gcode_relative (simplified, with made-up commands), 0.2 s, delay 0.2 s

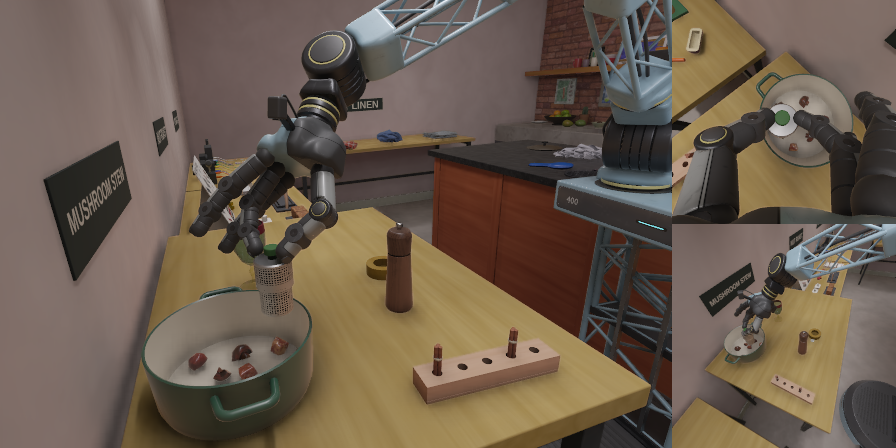R 942 271 207, 45 51 -74, 76 -65 2, 22, tips 0 -23 176, 30 95 176, 0 22 179, -30 94 177. Camera 960 740 384, -20 -93 -32, -97 23 -5

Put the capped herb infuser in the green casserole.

G91 G1 X0.9 Y1.4 Z-6.3 A0.4 B-0.1 C0.6 S7.6
